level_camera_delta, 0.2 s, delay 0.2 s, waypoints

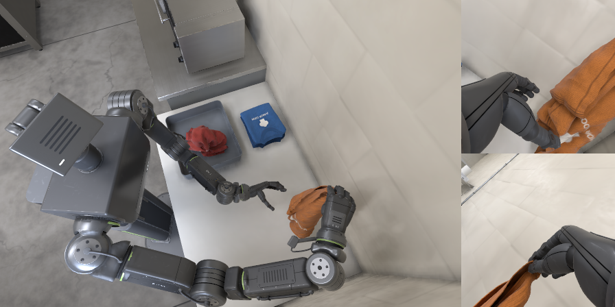R 227 655 173, 25 64 72, 21 -76 61, 0, tips 12 34 106, 18 43 106, 2 41 107, -11 38 102, -23 40 92. L 131 970 227, 80 25 -54, -56 0 -83, 75, tips 12 4 104, 18 -83 105, 3 -83 105, -11 -83 102, -23 -81 89. Base. Camera 1208, -5 92 40, 100 5 0

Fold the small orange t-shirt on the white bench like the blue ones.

R500500501500500500501t504527489i499484493m502492496r500500500l500501500 L530510480499499499501t500500500i500500500m500500500r500500500l500500500 B500500500
